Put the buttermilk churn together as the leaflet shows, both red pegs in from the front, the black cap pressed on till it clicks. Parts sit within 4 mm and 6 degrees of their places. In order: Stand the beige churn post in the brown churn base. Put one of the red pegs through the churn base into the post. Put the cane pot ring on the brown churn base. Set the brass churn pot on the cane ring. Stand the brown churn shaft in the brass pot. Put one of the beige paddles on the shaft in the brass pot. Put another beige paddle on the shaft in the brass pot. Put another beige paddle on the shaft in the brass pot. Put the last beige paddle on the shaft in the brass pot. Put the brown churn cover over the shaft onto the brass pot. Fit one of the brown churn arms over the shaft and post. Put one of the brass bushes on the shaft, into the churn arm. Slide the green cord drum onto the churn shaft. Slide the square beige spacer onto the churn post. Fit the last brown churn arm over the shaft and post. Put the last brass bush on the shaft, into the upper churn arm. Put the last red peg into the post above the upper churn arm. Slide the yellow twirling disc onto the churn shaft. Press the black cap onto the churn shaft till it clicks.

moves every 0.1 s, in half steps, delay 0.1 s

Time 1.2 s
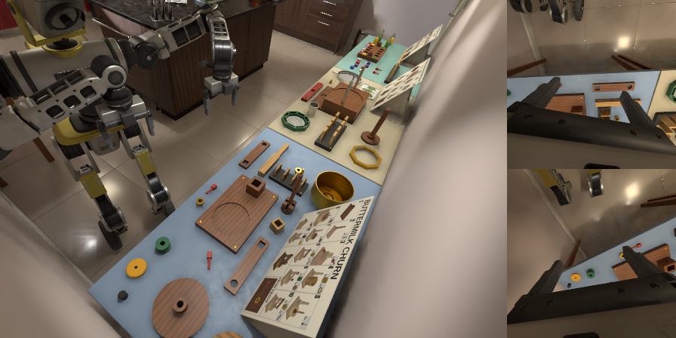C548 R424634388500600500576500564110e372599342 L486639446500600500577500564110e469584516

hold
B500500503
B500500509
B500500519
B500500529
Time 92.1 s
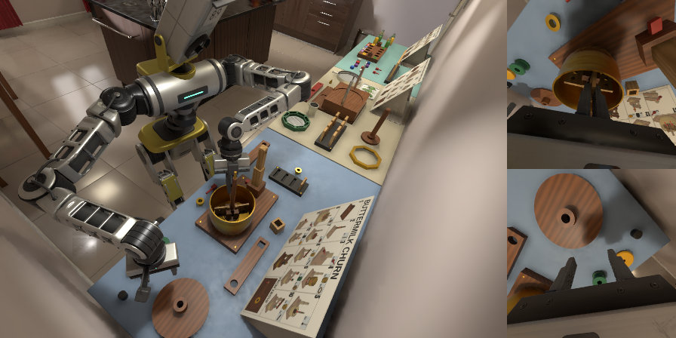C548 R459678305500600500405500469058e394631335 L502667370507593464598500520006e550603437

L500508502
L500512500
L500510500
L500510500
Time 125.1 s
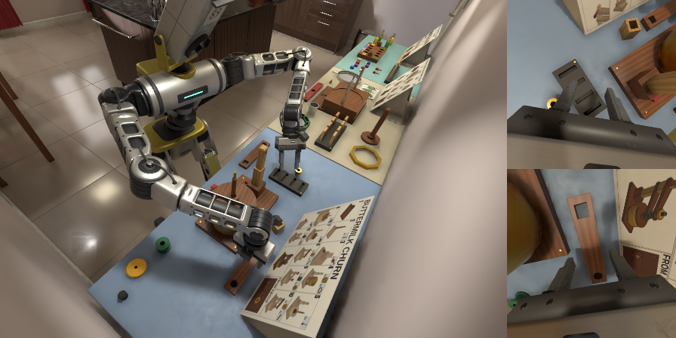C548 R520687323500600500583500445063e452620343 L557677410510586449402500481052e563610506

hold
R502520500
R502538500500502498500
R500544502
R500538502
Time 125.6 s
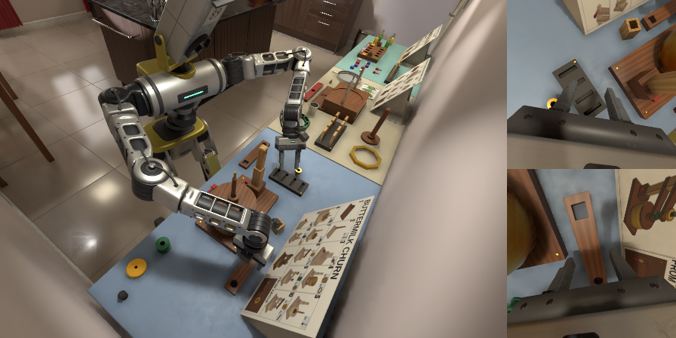C548 R520692323500600500583500444063e452622344 L557677410509586449402500481052e563610506

R500536502
R500532500
R500518500
R502506500500500500460
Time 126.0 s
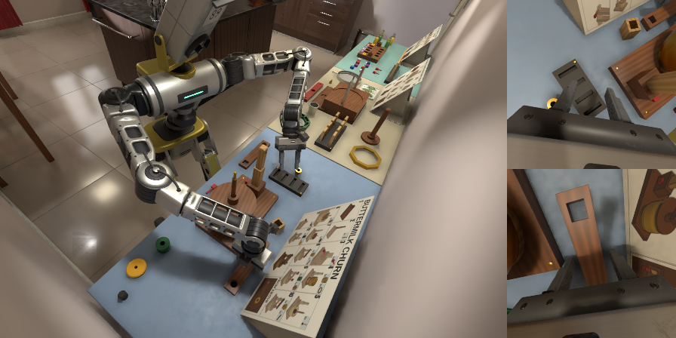C548 R520700323501600500583500444063e453627345 L557677410510586449402500481052e563610506

R500500500500500500460
R500500500500500500460
R500500500500500500490
R500496500500500500490
R500476500500500500490
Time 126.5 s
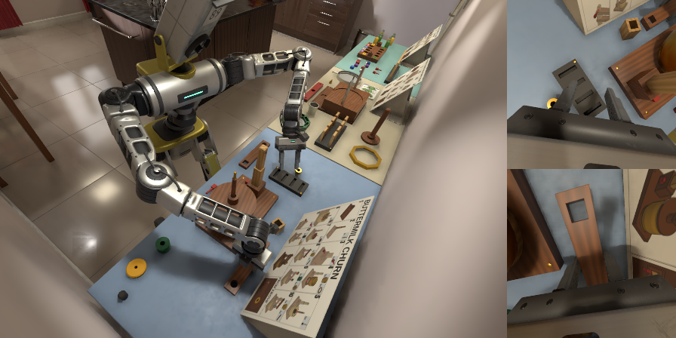C548 R520700323500600500583500444041e453627345 L557677410510586449402500481052e563610506

R500452500
R501430506
R499416512
R496404524e483438490
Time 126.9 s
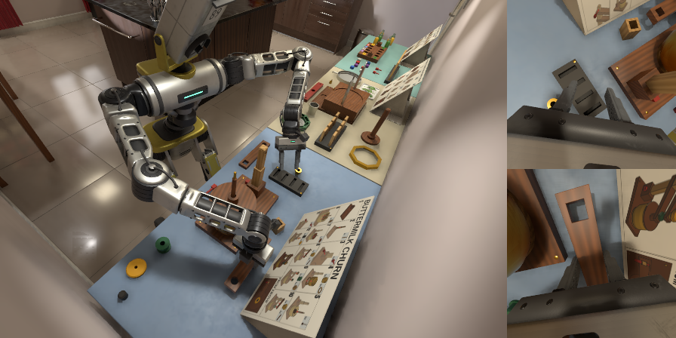C548 R520691324501600500583500444041e451622343 L557677410509586449402500481052e563610506

R496396537e481436492
R494392543
R496390545
R496392545
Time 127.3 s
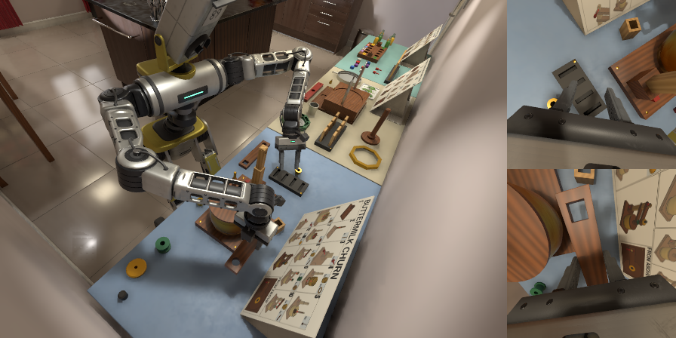C548 R519669331501600500583499444041e447609341 L557677410509586449402500481052e563610506

R497392547
R495396551
R494400561
R493412575
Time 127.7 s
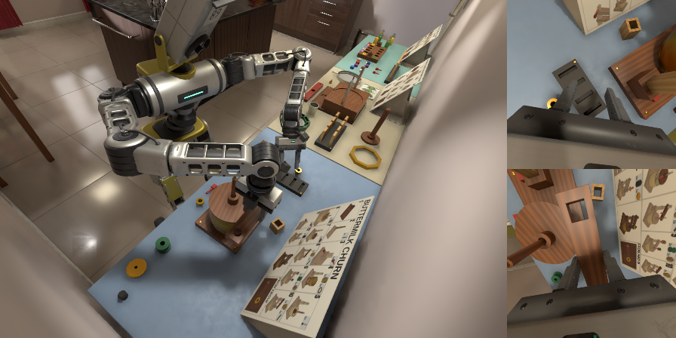C548 R518646341501600500583499444041e446598343 L557677410509586449402500481052e563610506

R493424587
R491438595
R490450599e504460524
R491464591
